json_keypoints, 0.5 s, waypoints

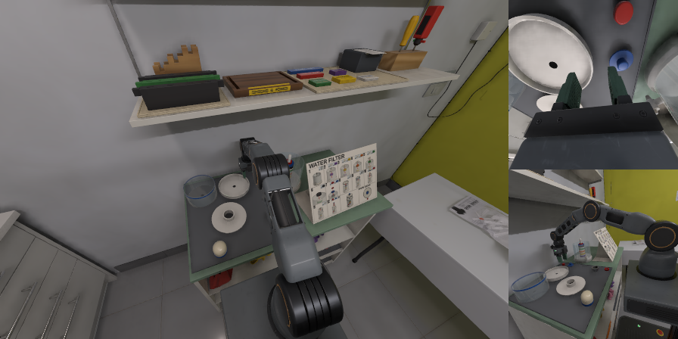R 663 -58 91, -1 0 -100, -1 -100 0, 45. Base. Camera 18 139 744, 69 -25 -68, -33 -94 0
{"arm": {"points": [664.0, -58.4, 211.4, 663.7, -25.8, 91.5, 663.0, -91.0, 91.4]}, "base": [0.0, 0.0, 0.000]}

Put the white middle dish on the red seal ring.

{"arm": {"points": [664.7, -53.5, 180.8, 664.7, -20.6, 60.9, 664.2, -85.8, 60.7]}, "base": [0.2, 0.0, 0.000]}
